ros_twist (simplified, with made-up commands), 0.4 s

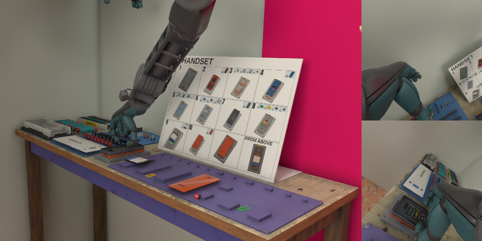R 257 -130 31, 0 1 -100, 3 100 1, 29, tips 15 17 107, 16 77 108, 6 43 74, -10 40 66. L 340 -21 445, 0 0 -100, -100 0 0, 96, tips 15 12 123, 21 -106 124, 4 -106 125, -13 -107 122. Base. Camera -343 -997 296, 68 71 -18, 73 -69 2

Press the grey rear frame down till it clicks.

right_twist: {linear: {x: -0.001, y: 0.000, z: -0.029}, angular: {x: 0.00, y: 0.00, z: 0.00}}
right_gripper: {position: 0.024}
right_thumb: {thumb_x: 0.000, thumb_y: 0.005, thumb_z: -0.003}
right_index: {index_x: 0.000, index_y: -0.007, index_z: -0.003}
right_middle: {middle_x: 0.000, middle_y: 0.000, middle_z: -0.003}
right_ring: {ring_x: 0.000, ring_y: 0.001, ring_z: -0.003}
left_twist: {linear: {x: 0.000, y: 0.000, z: 0.000}, angular: {x: 0.00, y: 0.00, z: 0.00}}
left_gripper: {position: 0.096}
left_thumb: {thumb_x: 0.000, thumb_y: 0.000, thumb_z: 0.000}
left_index: {index_x: 0.000, index_y: 0.000, index_z: 0.000}
left_middle: {middle_x: 0.000, middle_y: 0.000, middle_z: 0.000}
left_ring: {ring_x: 0.000, ring_y: 0.000, ring_z: 0.000}
cmd_vel: {linear: {x: 0.000, y: 0.000}, angular: {z: 0.000}}
